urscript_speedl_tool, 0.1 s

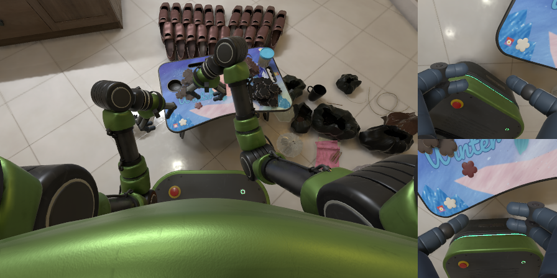R -8 605 405, 0 100 0, 100 0 4, 47, tips 0 -32 130, 12 32 131, -12 32 131. L -179 606 301, 0 100 0, 83 0 56, 46, tips 0 32 129, 12 -31 131, -12 -31 131. Camera 1000, 0 93 36, 100 0 0

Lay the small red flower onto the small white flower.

speedl(in_tool([0.050, -0.039, 0.062, 0.00, 0.00, 0.26]), a=5) # right
rq_move(160) # right
set_thumb([0.000, 0.000, 0.000]) # right
set_index([0.000, 0.000, 0.000]) # right
set_middle([0.000, 0.000, 0.000]) # right
speedl(in_tool([0.026, 0.089, 0.070, 0.00, 0.00, 0.26]), a=5) # left
rq_move(161) # left
set_thumb([0.000, 0.000, 0.000]) # left
set_index([0.000, 0.000, 0.000]) # left
set_middle([0.000, 0.000, 0.000]) # left
